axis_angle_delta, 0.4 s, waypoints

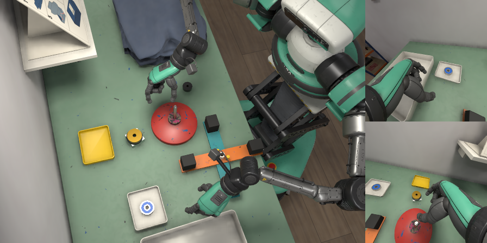R 556 -136 197, 20 36 -91, 88 -47 1, 38, tips 15 10 125, 15 83 126, 6 43 75, -10 40 66, -21 39 60. L 635 190 153, 18 -38 -91, -90 -43 0, 40, tips 15 -9 125, 15 -85 126, 6 -43 74, -10 -40 66, -22 -39 60. Camera 879 400 1369, -26 -33 -91, -84 54 5

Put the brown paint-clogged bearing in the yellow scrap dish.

right position: -5.0 0.6 -7.1; rotation: -0.05 0.09 -0.99 14.9; thumb: 0.0 0.0 0.0; index: 0.0 0.0 0.0; middle: 0.0 0.0 0.0; ring: -0.1 0.0 0.0; little: 0.0 0.1 0.0
left position: 0.0 0.0 0.0; rotation: 0.82 -0.54 -0.18 0.2; gripper: 4.0; thumb: 0.0 0.0 0.0; middle: 0.0 0.0 0.0; ring: 0.0 0.0 -0.1; little: 0.0 0.0 0.0
